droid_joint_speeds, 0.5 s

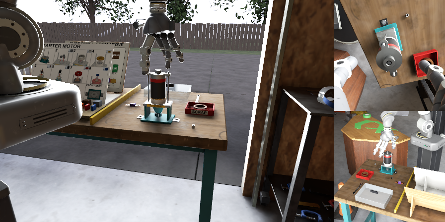R joints 25 11 19 115 -22 64 -21, 509 -59 210, 0 0 -100, 100 2 0, 121, tips 0 -75 176, 30 124 157, 0 69 178, -30 125 157. Torso joints 786. Base. Camera -167 -529 329, 79 50 -34, 54 -84 1

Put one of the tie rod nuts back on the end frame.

[-0.17, 0.08, 0.00, -0.11, -0.04, 0.04, 0.49, 0.43, 0.000, 0.023, 0.000, 0.000, 0.000, 0.000, 0.000, -0.038, -0.001, 0.000, 0.000, 0.000, 0.000, 0.000, 0.000, 0.000]
